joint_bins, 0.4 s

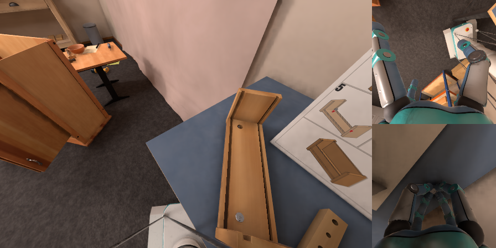R joints 52 102 -118 103 89 -18 70, 197 -611 16, 6 -2 -100, 51 -86 5, 10, tips 0 -12 123, 11 0 122, 0 11 122, -12 0 123. L joints 80 92 -92 140 -94 68 -1, 299 336 206, 2 0 -100, 42 -91 1, 112, tips 0 63 123, 96 0 109, 0 -63 124, -95 0 109. Torso joints 522. Base. Head -5 52. Camera 151 -7 309, 61 -5 -79, -9 -100 0

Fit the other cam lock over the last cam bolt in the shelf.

134 141 133 137 134 113 139 0 128 128 128 128 128 128 128 128 128 128 128 128 128 128 128 128 128 128 128 228 128 128 128 128 128 128 128 128 128 128 128 128 128 128 128 128 128 128
